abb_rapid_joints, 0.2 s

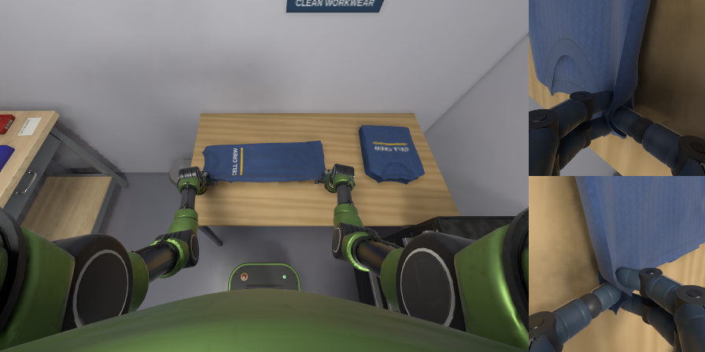R joints 13 13 58 1 -69 -14, 600 -317 39, 66 1 -75, 75 0 66, 0, tips 0 -5 141, 12 7 144, -12 8 145. L joints 11 10 62 0 -70 -11, 589 300 39, 67 0 -74, -74 0 -67, 0, tips 0 4 140, 12 -9 146, -12 -9 145. Torso joints 816. Base. Head 0 62. Camera 99 0 1003, 47 0 -88, 0 -100 0
T_ROB_R: MoveAbsJ [13.0,13.2,57.7,0.7,-69.2,-13.8], vmax, fine, tool0;
T_ROB_R: g_MoveTo 0.0;
T_ROB_R: Set_thumb [0.0,-5.3,141.4];
T_ROB_R: Set_index [11.5,6.9,144.3];
T_ROB_R: Set_middle [-11.5,7.9,144.6];
T_ROB_L: MoveAbsJ [11.0,10.3,61.6,0.5,-69.9,-11.0], vmax, fine, tool0;
T_ROB_L: g_MoveTo 0.0;
T_ROB_L: Set_thumb [0.0,4.2,140.1];
T_ROB_L: Set_index [11.5,-8.7,145.7];
T_ROB_L: Set_middle [-11.5,-8.9,145.0];
Set_torso [816.2];
Set_base [0.0,0.0,0.0];
Set_head [0.0,62.1];

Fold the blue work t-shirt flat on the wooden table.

T_ROB_R: MoveAbsJ [13.2,12.0,59.2,0.7,-69.5,-14.1], vmax, fine, tool0;
T_ROB_R: Set_thumb [0.0,17.0,126.8];
T_ROB_R: Set_index [11.5,-13.1,134.0];
T_ROB_R: Set_middle [-11.5,-13.1,133.4];
T_ROB_L: MoveAbsJ [11.1,9.2,63.0,0.5,-70.2,-11.1], vmax, fine, tool0;
T_ROB_L: Set_thumb [0.0,-16.7,126.4];
T_ROB_L: Set_index [11.5,12.3,134.0];
T_ROB_L: Set_middle [-11.5,13.0,133.1];
Set_base [0.1,0.0,0.0];
Set_head [-0.1,62.0];
